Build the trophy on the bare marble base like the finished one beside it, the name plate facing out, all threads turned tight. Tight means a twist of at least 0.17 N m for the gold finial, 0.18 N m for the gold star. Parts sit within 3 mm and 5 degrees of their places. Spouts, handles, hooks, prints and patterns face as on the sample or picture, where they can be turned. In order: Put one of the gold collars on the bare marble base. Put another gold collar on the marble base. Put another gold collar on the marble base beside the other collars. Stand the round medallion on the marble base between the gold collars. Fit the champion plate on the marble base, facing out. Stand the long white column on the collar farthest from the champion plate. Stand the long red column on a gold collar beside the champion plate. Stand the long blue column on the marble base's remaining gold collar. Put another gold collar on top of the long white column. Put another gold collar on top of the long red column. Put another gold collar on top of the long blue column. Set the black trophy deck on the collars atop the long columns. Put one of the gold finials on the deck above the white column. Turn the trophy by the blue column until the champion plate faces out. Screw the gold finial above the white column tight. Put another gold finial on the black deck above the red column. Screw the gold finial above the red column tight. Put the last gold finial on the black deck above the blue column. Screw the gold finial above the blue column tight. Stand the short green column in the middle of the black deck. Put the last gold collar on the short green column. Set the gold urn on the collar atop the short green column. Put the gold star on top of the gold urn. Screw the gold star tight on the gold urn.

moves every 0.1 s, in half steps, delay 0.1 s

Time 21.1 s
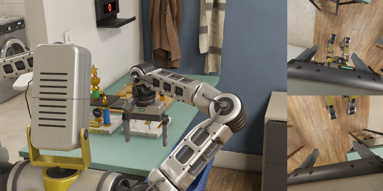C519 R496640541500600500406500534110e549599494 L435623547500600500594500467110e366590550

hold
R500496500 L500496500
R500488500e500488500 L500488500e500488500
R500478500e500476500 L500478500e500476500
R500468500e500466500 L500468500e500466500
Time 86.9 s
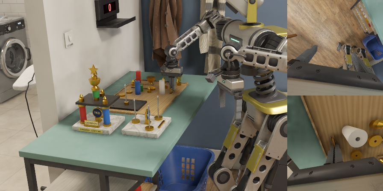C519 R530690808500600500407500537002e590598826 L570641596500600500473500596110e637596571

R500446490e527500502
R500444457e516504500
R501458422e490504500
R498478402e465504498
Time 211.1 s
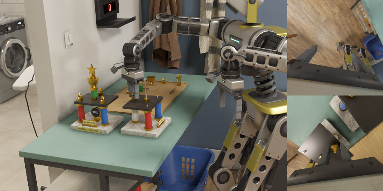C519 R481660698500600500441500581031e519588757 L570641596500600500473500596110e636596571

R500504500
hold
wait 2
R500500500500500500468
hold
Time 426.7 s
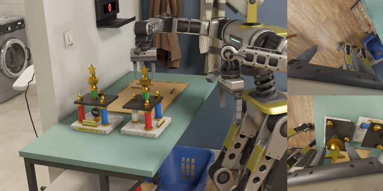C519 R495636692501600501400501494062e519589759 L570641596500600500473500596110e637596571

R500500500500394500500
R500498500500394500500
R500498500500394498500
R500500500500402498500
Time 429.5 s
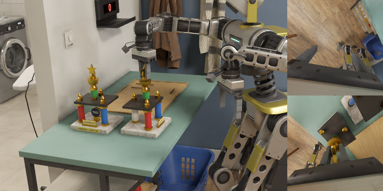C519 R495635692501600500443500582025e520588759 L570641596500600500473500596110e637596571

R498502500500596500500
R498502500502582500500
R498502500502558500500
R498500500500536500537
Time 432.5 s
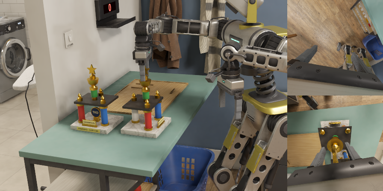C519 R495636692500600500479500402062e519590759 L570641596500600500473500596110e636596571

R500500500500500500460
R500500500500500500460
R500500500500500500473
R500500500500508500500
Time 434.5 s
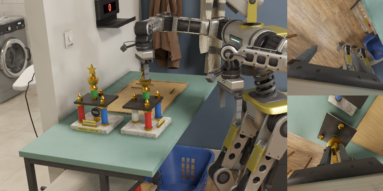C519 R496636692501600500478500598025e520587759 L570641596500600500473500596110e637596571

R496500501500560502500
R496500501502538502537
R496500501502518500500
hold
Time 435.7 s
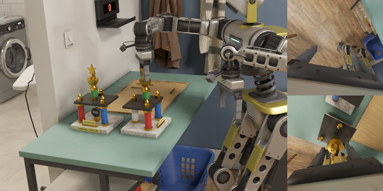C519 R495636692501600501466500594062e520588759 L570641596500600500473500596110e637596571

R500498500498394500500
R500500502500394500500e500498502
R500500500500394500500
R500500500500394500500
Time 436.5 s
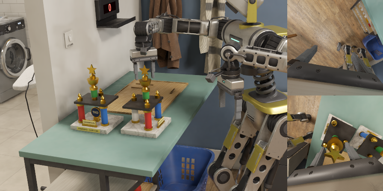C519 R495636692500600500406500465062e519590759 L570641596500600500473500596110e637596571

R500500500500396500500
R502500500500394500500
R500500500500400500500
R500500500500438500500
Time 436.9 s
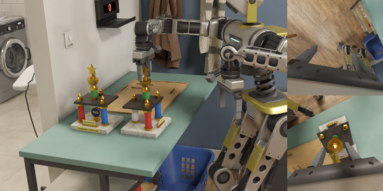C519 R495636692500600500458500409062e519591759 L570641596500600500473500596110e637596571

R500500500500478498500
hold
R500500500500500500460
R500500498500502500460
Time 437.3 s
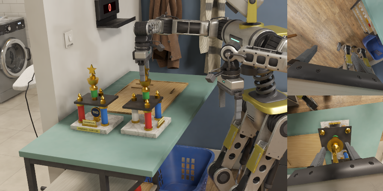C519 R495636692501600500476500403061e519591759 L570641596500600500473500596110e637596571

R500500500500502500460
R500500500500500500475
R500500500500506500500
R500500500500544500500
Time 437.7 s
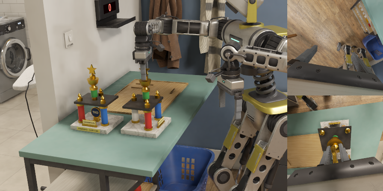C519 R495636692501600500475500403025e519591759 L570641596500600500473500596110e637596571

R500500500500584500500
R500500500500602502500e500492500
R500500500502604502500
R500500500500606500500
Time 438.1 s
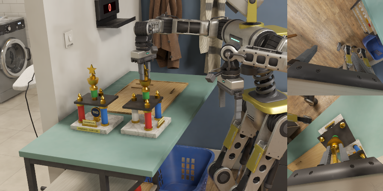C519 R495636692500600500424500435025e519591759 L570640596500600500473500596110e637596571

R500500500500606500500
R498500498500606500500
R498500498500606500500
R498500498500606500500e502488502
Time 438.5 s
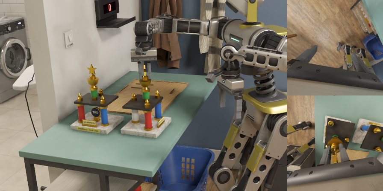C519 R495636692500600500400500508025e519590759 L570641596500600500473500596110e637596571

R498500498500606500500
R498500498500606500500
R498502498500606500500
R496502499500606500500
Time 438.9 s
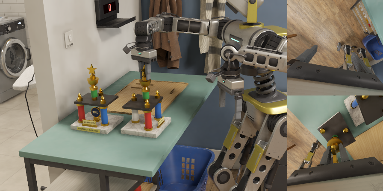C519 R496636692501600500435500576025e520588759 L570641596500600500473500596110e637596571

R496502499502604500500
R496502501502596502500
R496500501500582502500
R496500501500558502500
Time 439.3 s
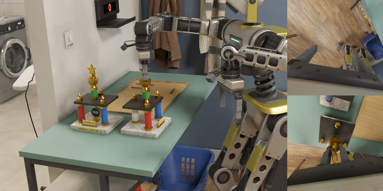C519 R496636692501600500503500600025e520587759 L570641596500600500473500596110e637596571

R496500501500536502537
R496500501500518502500
hold
hold
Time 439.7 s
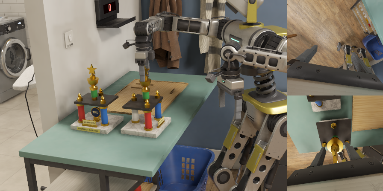C519 R495636692500600500526500596062e520587759 L570641596500600500473500596110e637596571

hold
hold
R500500500500456500500
R498500500500412498500
R498502502500396498500
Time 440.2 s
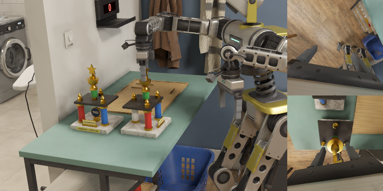C519 R495636692500600500504500600062e520587759 L570641596500600500473500596110e637596571

R500502500500394500500
R502500500500394500500
R502500500500394500500
R500500500500394500500
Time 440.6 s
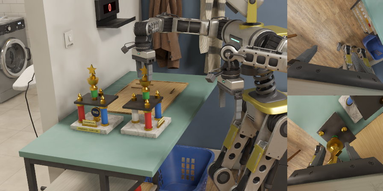C519 R495636692501600500432500574062e520589759 L570641596500600500473500596110e637596571

R500500500500394500500
R500500500500394500500e500498498
R500500500500394500500
R500498500498394498500
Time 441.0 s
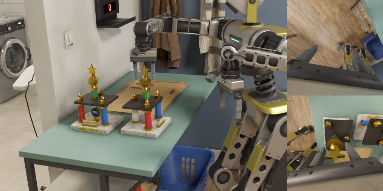C519 R495636692500600501400500503062e520589759 L570641596500600500473500596110e637596571

R500500500500394498500
R500500500500394500500
R500500500500392500500
R500500500500394500500
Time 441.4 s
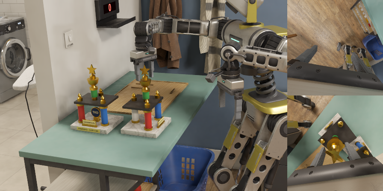C519 R495636692500600500428500431062e519590759 L570641596500600500473500596110e637596571

R500500500500402500500
R500500498500438500500
R500500500500476500500
hold
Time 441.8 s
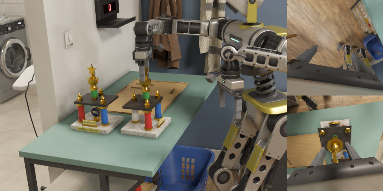C519 R495636692500600500477500403062e519591759 L570641596500600500473500596110e637596571

R500502500500500500460
R500502500500502498460
R500500500500502498460
R500498500500500500475
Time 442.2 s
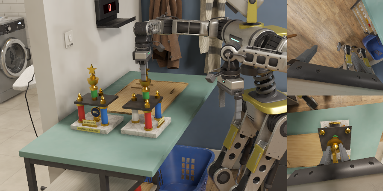C519 R495636692501600500477500403025e519591759 L570641596500600500473500596110e637596571

R500498500500508500500
R500498500500544500500
R500500500500584502500
R500500500500602502500
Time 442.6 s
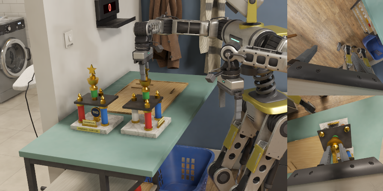C519 R495636692501600500456500410025e519591759 L570641596500600500473500596110e637596571

R500500500500606500500e500492500
R500500500500606500500
R500500498500606500500
R500500498500606500500
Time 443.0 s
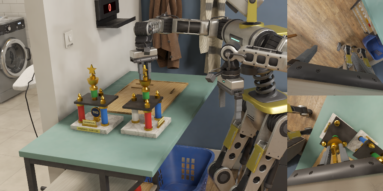C519 R495636692500600500405500468025e519590759 L570641596500600500473500596110e637596571

R498500498500606500500
R498500498502606500500
R498500498502608500500
R498500498500608500500e502488500
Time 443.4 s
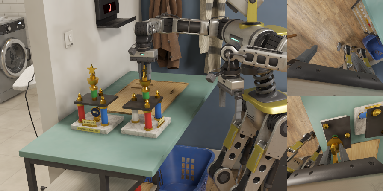C519 R496636692501600501410500545025e519590759 L570641596500600500473500596110e637596571

R496500499500606502500
R496500499500606502500
R496500499500606502500
R496500499500596502500
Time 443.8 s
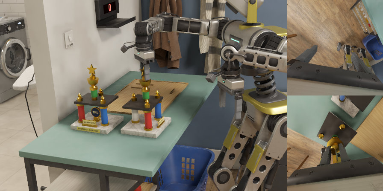C519 R496636692501600500469500595025e520588759 L570641596500600500473500596110e637596571

R494500501502582502500
R494500501502560502500
R494500501502538502537
R494500501500518502500
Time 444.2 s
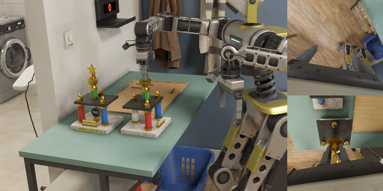C519 R496636692501600500522500598025e520587759 L570641596500600500473500596110e637596571

hold
hold
hold
hold
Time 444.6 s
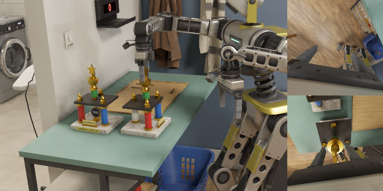C519 R495636692500600500527500596062e520587760 L570641596500600500473500596110e636596571

R500500500500456500500
R500498502500412500500
R498500502500396500500
R498500500500394500500
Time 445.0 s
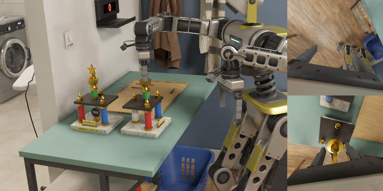C519 R495636692500600500485500599062e520588759 L570641596500600500473500596110e636596571

R500500500500394498500
R502500500500394500500
R500500500500394500500
R500500500500392500500
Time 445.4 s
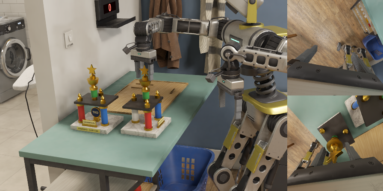C519 R495636692500600500419500559062e520589759 L570641596500600500473500596110e636596571

R500500500500392500500
R502500500500394500500e500496500
R502498500500394498500
R500498500500394498500
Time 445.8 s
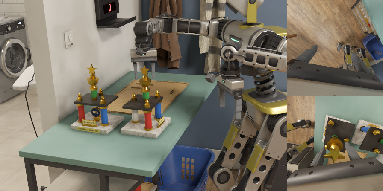C519 R495636692500600501401500483062e520590759 L570640596500600500473500596110e636596571

R500500500500394500500
R500500500498394500500
R500500500500394500500
R500500500500400500500
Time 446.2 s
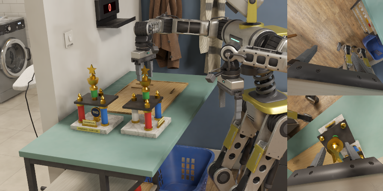C519 R495636692500600500443500418062e519590759 L570641596500600500473500596110e637596571

R500500498500438498500
R500500500500478500500
hold
R500500500500500500460
